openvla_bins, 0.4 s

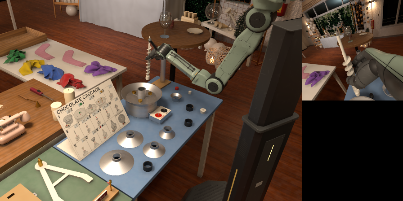R -10 -284 1821, -63 29 72, 57 -46 68, 22, tips 20 34 148, 31 76 150, 7 75 149, -13 52 68. Base. Camera 1113, 3 -83 -56

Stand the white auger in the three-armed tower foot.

109 150 62 129 124 126 16 128 128 128 128 128 128 128 128 128 128 128 128 128 128 128
